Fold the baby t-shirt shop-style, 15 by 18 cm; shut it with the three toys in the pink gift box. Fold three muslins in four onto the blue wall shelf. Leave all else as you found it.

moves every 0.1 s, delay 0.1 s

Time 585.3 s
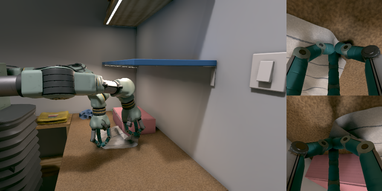C510 R492584453522594527416504554000t500492644i506500641m491504643e435516383 L450596447501600501447502415000t500509643i505495643m495495642e408514499

Lt500484491
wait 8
L499501501
L498499501
L497495501
L496491500
L495487499i479514483m520513484
L495486499
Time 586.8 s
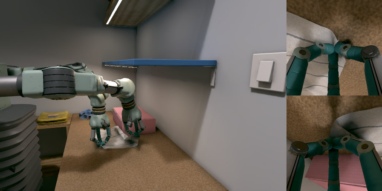C510 R492584453522594527416504554000t500492644i506500641m491504643e435516383 L449594447501600502447502415000t500509643i505495643m495495643e408513499

L495487499
L496488499
L496489499
L497491500
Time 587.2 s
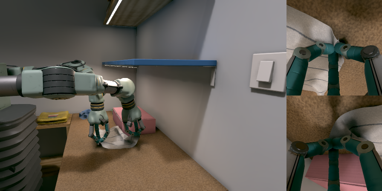C510 R492584453522594527416504554000t500492644i506500641m491504643e435516383 L448590447501600502447502415000t500509643i505495643m495495643e407510500

hold
hold
hold
R495499499500499500500 L496498499499500500500
R492498497500497499500 L492498497498499499500
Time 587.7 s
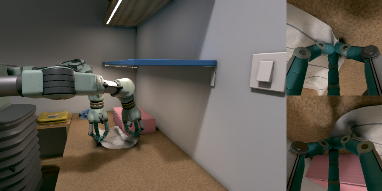C510 R492584453522594527416504554000t500492644i506500641m491504643e435516383 L448588447501600502447502415000t500509643i505495643m495495643e407508500

R486497495500494498500 L485497493496497498500
R480496493500491497500 L479495490494496498500
R474495491501490497500 L473493488493495497500
R472494489501491497500 L470491486492495496500
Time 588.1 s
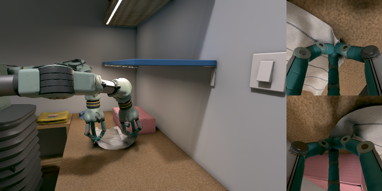C510 R488583452522593528412506548000t500492644i506500641m491504643e436515377 L443587444503600497450499413000t500509643i505495643m495495643e406508504

R470492488501493497500 L469491485493497496500
R469490488501496498500 L469489485493498496500
R468487488502498498500 L469487486493499496500
R468484487502500498500 L468485486493500495500
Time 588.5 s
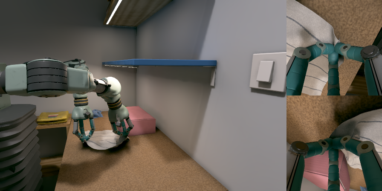C510 R477581448523592531408509539000t500492644i506500641m491504643e435511366 L432584439509599488454493412000t500509643i505495643m495495643e404508510

R470480488502500497500 L471483487494500495500
R475478489501500497500 L475481488495500496500
R482475492501500498500 L483478489
R488472494501500498500 L490475490
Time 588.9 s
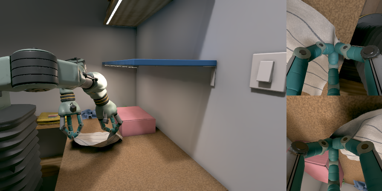C510 R466574443526590534409512539000t500492644i506500641m491504643e433505356 L422578433515597480454489412000t500509643i505495643m495495643e402506513

R492469496 L494472491
R494466496500500498500 L495469492
R495463497 L496467494
R496462498500501499500e493477498 L497465494
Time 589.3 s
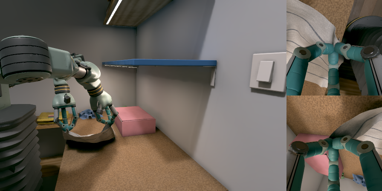C510 R463563441529589535409514540000t500492644i506500641m491504643e431499353 L419568430515597479454488412000t500509643i505495643m495495643e402499511

R497462499 L499465495
R498463498 L500466495
R499464498 L500466496
R500465498 L500466496
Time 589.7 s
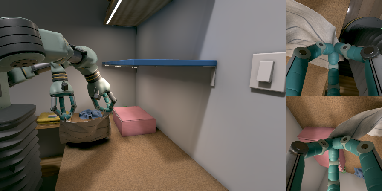C510 R462548440530589534410514540000t500492644i506500641m491504643e428488351 L419554428515597479454488412000t500509643i505495643m495495643e399489509

R500465499 L500466497
R500465499 L500466497
R500467500 L500468498
R500471500 L501472498
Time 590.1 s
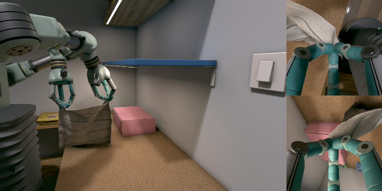C510 R462536439529589535410514540000t500492644i506500641m491504643e426484351 L419543426515597479454488412000t500509643i505495643m495495643e397483507

R500479500 L501479499
R499487500 L500486500
R499493500500500499500
L499497501
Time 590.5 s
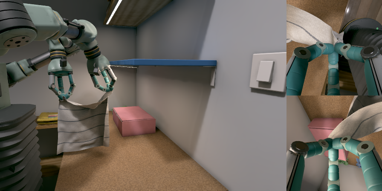C510 R463528439529589535410514540000t500492644i506500641m491504643e424480352 L420534426515597479454488412000t500509643i505495643m495495643e395479506

hold
hold
R499499501
hold
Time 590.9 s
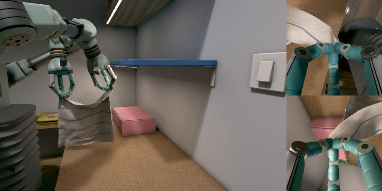C510 R463527439530589535410515540000t500492644i506500641m491504643e424479352 L420534426515597479454488412000t500509643i505495643m495495643e395479506

hold
hold
hold
hold
